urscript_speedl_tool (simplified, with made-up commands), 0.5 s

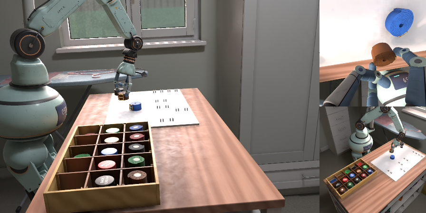R -212 393 1518, -29 94 -19, -43 -31 -85, 48, tips 0 28 103, 53 30 146, -7 3 146. Base. Camera 475, -1 30 95, 100 4 0

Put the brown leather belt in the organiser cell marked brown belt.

speedl(in_tool([0.089, 0.196, -0.011, 0.07, -0.13, 0.38]), a=5)
rq_move(194)
set_thumb([0.000, 0.000, 0.000])
set_index([0.000, 0.000, 0.000])
set_middle([0.000, 0.000, 0.000])
set_base([0.000, 0.000, 0.000])
